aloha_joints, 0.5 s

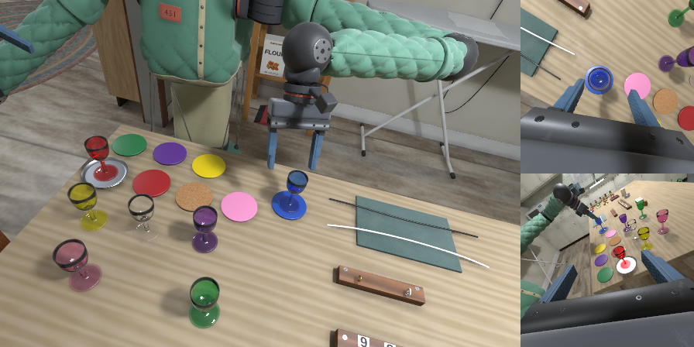R joints 25 44 1 129 -73 73 -12, 605 -231 206, 21 93 -29, 93 -28 -23, 110. L joints 89 67 -80 129 -107 89 69, 667 318 119, 41 6 -91, 14 -99 0, 75. Torso joints 472. Camera 1097 213 519, -70 8 -71, -4 99 14
[1.559, 1.171, -1.395, 2.256, -1.874, 1.550, 1.208, 0.68, 0.445, 0.771, 0.011, 2.243, -1.273, 1.277, -0.203, 1.00, 0.472]

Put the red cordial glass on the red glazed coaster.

[1.596, 0.979, -1.388, 2.291, -1.838, 1.583, 1.246, 0.68, 0.443, 0.771, 0.011, 2.243, -1.274, 1.276, -0.205, 1.00, 0.473]
